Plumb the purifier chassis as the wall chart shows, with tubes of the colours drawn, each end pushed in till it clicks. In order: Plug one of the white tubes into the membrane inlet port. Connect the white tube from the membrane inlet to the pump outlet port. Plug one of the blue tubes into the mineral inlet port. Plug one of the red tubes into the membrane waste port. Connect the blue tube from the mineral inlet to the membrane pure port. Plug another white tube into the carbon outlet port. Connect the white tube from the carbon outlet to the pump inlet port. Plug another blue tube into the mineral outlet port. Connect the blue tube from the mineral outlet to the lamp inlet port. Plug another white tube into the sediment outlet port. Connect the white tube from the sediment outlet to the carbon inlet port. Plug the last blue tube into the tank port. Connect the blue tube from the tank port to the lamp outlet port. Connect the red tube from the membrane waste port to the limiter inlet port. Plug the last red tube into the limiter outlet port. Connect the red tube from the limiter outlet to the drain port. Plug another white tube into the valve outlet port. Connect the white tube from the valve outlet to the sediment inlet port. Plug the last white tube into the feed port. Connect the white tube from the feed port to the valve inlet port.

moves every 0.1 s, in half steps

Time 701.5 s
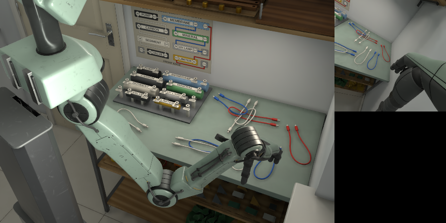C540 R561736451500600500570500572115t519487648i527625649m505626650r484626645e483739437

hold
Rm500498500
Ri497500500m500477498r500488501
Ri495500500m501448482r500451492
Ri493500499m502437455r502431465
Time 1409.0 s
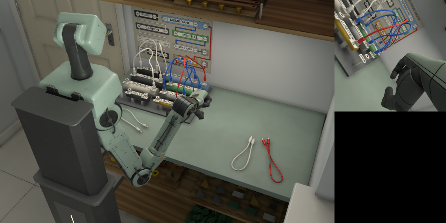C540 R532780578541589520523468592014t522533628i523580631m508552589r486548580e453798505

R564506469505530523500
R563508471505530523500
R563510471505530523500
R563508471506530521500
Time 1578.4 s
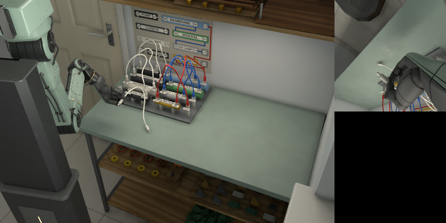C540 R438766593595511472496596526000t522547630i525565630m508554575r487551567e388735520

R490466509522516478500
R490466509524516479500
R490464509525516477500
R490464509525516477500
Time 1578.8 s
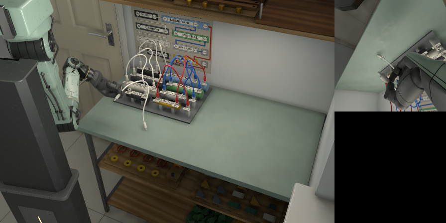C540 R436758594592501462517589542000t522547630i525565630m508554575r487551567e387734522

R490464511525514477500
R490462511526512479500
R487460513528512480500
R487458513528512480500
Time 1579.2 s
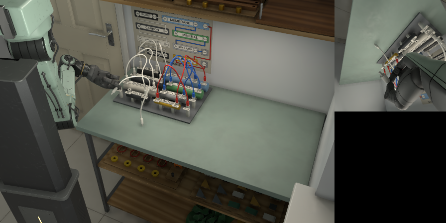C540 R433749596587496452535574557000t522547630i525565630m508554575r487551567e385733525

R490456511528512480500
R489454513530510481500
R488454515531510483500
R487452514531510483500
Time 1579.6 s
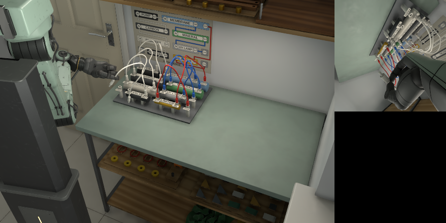C540 R430740599582496443549554568000t522547630i525565630m508554575r487551567e384732529

R487450514531508483500
R484446516532506486500
R484444516534504488500
R482440515535504491500
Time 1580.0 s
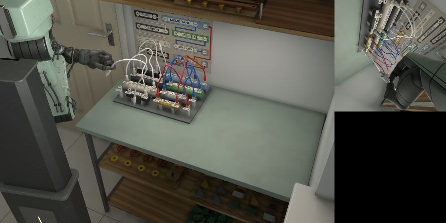C540 R427728602579503439557530576000t522547630i525565630m508554575r487551567e382730533

R480434516536504493500
R478428516535504497500
R476422515534504499500t502514492i502489494
R470412515527502501500t502513493i502490495
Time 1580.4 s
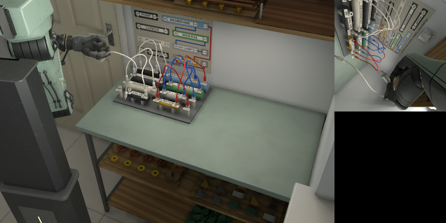C540 R422713605578518440560507580000t522547630i525565630m508554575r487551567e379728538

R466406514518502502500t502514492i502489494
R468406512510502501500
R473412512t502516490i502487493
R478424509t503519488i503485491
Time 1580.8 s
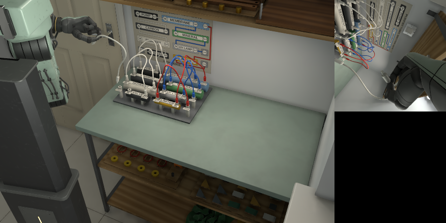C540 R415693608577525441561500580000t522547630i525564630m508554575r487551567e374722549

R483436507t504521486i504483489
R488450504
R495464502t503517490i503487493m500501499r499501499
R498482499t502513492i502490495
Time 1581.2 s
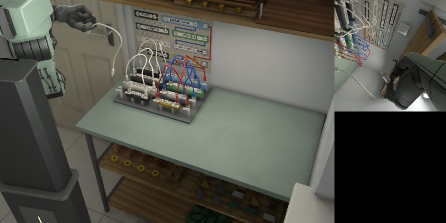C540 R412682609577525441561500579000t522547630i525564630m508554575r486552567e371717555

R500494500
hold
Rm500499501
Rr501499501
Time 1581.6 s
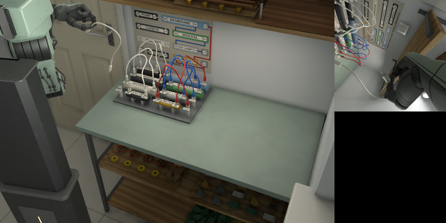C540 R412681610577524441561500579000t522547630i525564630m508555575r486552566e370717555

hold
R500502500
R500510500e500512500
R500522500e500522500
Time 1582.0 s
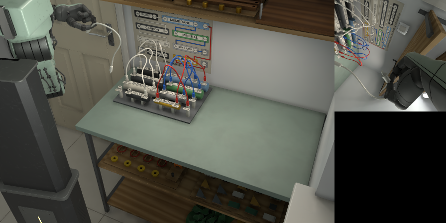C540 R412682609577524441561500579000t522547630i525564630m508554575r487551567e370718555

R500530500e500532500
R500538500e500538500
R500546500e501544498
R500552500e502546494
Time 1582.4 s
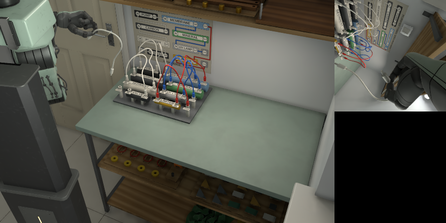C540 R412691610577524441561500579000t522547630i525564630m508554575r487551567e371726555

R500548500e501544496
R500540500e500542500
R500542500e500542500
R500540500e500542500
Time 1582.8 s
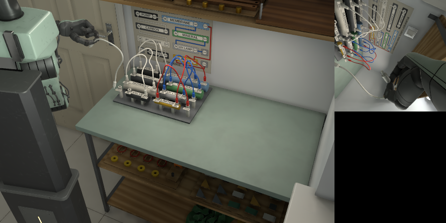C540 R412701610577524441561500579000t522547630i525564630m508554575r487551567e371735555

R501540498e500542500
R501540498e500542500
R500542500e501542498
R500540500e500540500
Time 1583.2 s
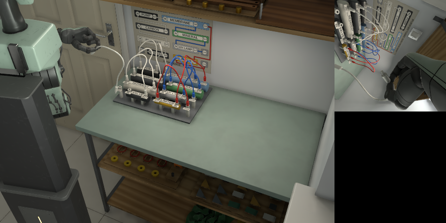C540 R412710609577524441561500579000t522547630i525564630m508554575r487551567e371745554

R500538500e500540500
R500540500e500540500
R500538500e500540500
R500538500e500540500
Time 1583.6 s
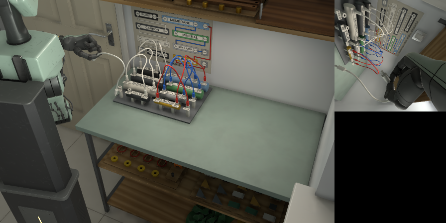C540 R412719609577524441561500579000t522547630i525564630m508554575r487551567e371753554

R500540500e500540500
R500540500e500540500
R500538500e500540500
R500538500e500540500
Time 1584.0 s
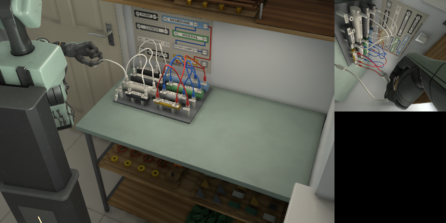C540 R412727609577524441561500579000t522547630i525564630m508554575r487551567e371762555

R500540500e500540500
R500540500e500540500
R500540500e500540500
R500534500e499538502
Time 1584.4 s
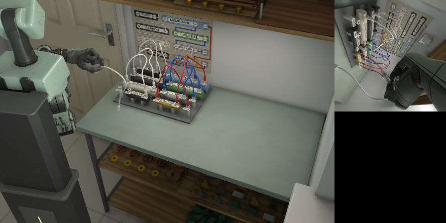C540 R412736609577524441561500579000t522547630i525564630m508554575r487551567e371771555

R500526500e498536506
R500516500e498524506
hold
R500502500
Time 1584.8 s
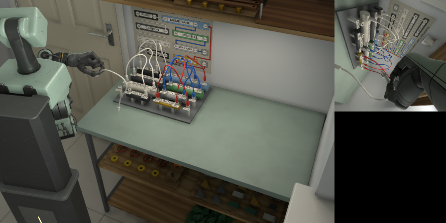C540 R412740610577524441561500579000t522547630i525564630m508554575r487551567e370776556

hold
hold
hold
hold
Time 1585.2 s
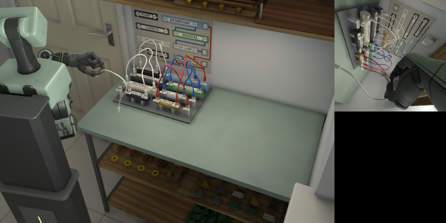C540 R412740609577524441561500579000t522547630i525564630m508554575r487551567e370776555

hold
hold
hold
hold
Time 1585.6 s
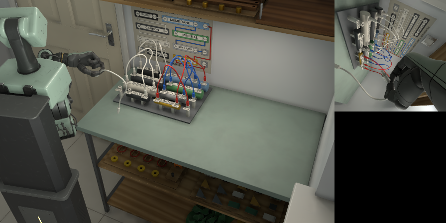C540 R412740609577524441561500579000t522547630i525564630m508554575r487551567e370776555

hold
hold
hold
hold
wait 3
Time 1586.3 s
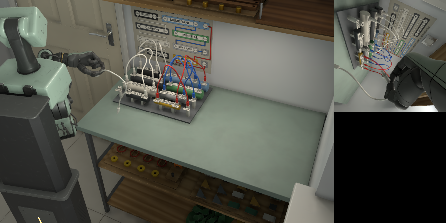C540 R412740609577524441561500579000t522547630i525564630m508554575r487551567e370776555

hold
hold
hold
hold
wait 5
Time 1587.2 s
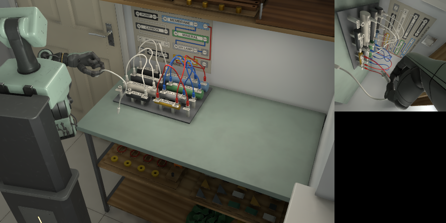C540 R412740609577524441561500579000t522547630i525564630m508554575r487551567e370776555

hold
hold
hold
hold
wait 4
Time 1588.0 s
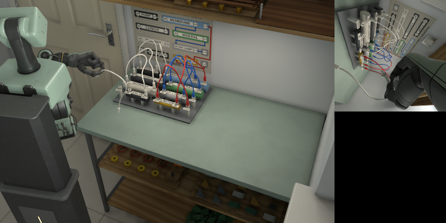C540 R412740609577524441561500579000t522547630i525564630m508554575r487551567e370776555

hold
hold
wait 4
R504500508
R507500515
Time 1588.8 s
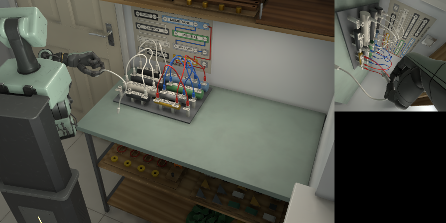C540 R412740610577524441561500579000t522547630i525564630m508554575r487551567e371776556

R510502520
R511504525498500499500
R511506529
R512508532
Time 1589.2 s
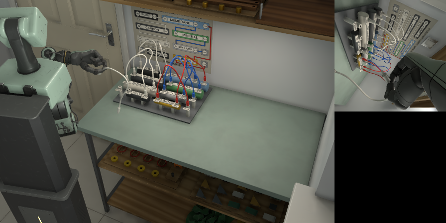C540 R415741616577524440561501579000t522547630i525564630m508554575r487551567e372774559

R515512535498498499500
R516518539
R518526540499500497500t502514492i502489494
R519530538499500497500t502516490i502487492
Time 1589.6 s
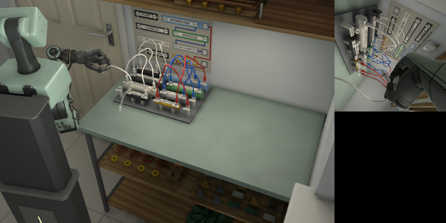C540 R418745624577522440561501579000t522547630i526565630m508554575r487551567e373772562

R515538535496498499500t503519488i503485490
R514542528496498499500t503521487i502483489
R512546521497500497500t504523485i503481488
R509550518497500497500t505525483i505479486
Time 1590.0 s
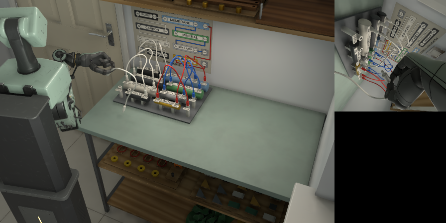C540 R421754630577518439562502579000t522548630i525564630m508554575r487551567e375771563

R507552515496498499500t504521486i504482489r500501499
R509552511496498499500t503518489i503485492m500501499
R511552510495500496500i503485491
R514550513495500496500
